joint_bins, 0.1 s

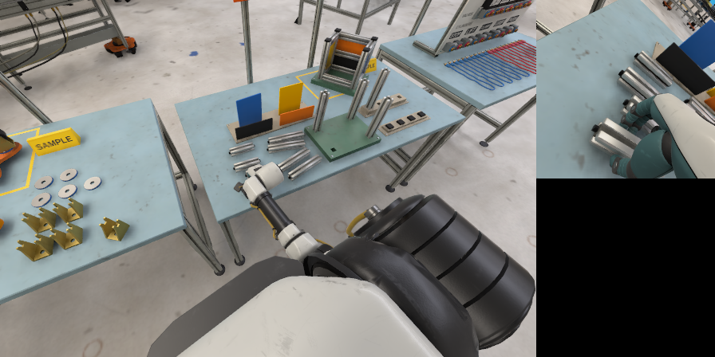R joints 5 4 85 -4 -53 13, 475 -279 22, 0 0 -100, 98 -19 0, 29, tips 15 25 124, 24 68 125, 6 69 125, -10 41 66, -21 39 59. Torso joints 455. Base. Head -35 55. Camera 50 -45 766, 47 -33 -82, -57 -82 0

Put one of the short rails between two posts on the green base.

128 128 128 128 128 128 65 128 129 128 128 128 128 128 127 128 128 128 128 128 128 128 128 128 128 128 128 128
